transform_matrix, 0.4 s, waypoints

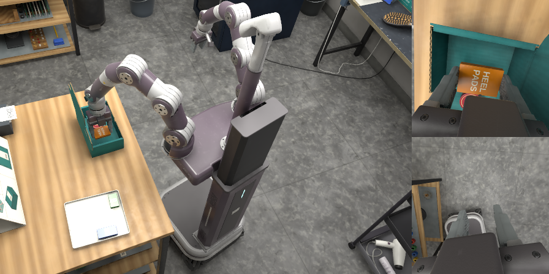R 509 -262 937, 17 0 -98, 0 -100 0, 44. L 351 377 874, -15 3 -99, 21 98 0, 68. Base. Camera -656 839 2400, 39 -44 -81, -61 -78 13
right matrix: 0.985 -0.002 0.173 0.509 -0.002 -1.000 -0.001 -0.262 0.173 0.000 -0.985 0.937; gripper: 0.044
left matrix: -0.967 0.211 -0.145 0.351 0.208 0.977 0.034 0.377 0.149 0.003 -0.989 0.874; gripper: 0.068
base: 0.000 0.000 0.000

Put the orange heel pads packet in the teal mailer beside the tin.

right matrix: 0.985 -0.002 0.173 0.509 -0.002 -1.000 -0.002 -0.262 0.173 0.002 -0.985 0.937
left matrix: -0.968 0.212 -0.136 0.353 0.209 0.977 0.034 0.377 0.140 0.005 -0.990 0.819; gripper: 0.066
